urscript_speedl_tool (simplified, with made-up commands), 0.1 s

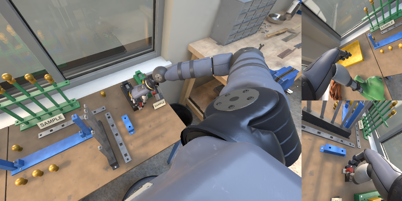R -59 617 421, 0 100 0, -100 0 -10, 9, tips 15 31 124, 24 54 125, 6 55 125, -10 43 56, -22 42 51. L -575 363 -153, 0 100 0, 67 0 -74, 96, tips 15 12 123, 21 -106 124, 4 -106 125, -13 -107 122, -28 -104 102. Base. Head -42 54. Camera 708, 0 81 58, 100 0 0

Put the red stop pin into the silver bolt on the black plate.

right: speedl(in_tool([0.003, 0.007, 0.045, 0.00, 0.00, 0.00]), a=5)
right: rq_move(255)
right: set_thumb([0.000, 0.000, 0.000])
right: set_index([0.000, 0.000, 0.000])
right: set_middle([0.000, 0.000, 0.000])
right: set_ring([0.000, 0.000, 0.000])
right: set_little([0.000, 0.000, 0.000])
left: speedl(in_tool([0.000, 0.000, 0.000, 0.00, 0.00, 0.00]), a=5)
left: rq_move(0)
left: set_thumb([0.000, 0.000, 0.000])
left: set_index([0.000, 0.000, 0.000])
left: set_middle([0.000, 0.000, 0.000])
left: set_ring([0.000, 0.000, 0.000])
left: set_little([0.000, 0.000, 0.000])
set_base([0.000, 0.000, 0.00])
set_head([0.00, 0.00])
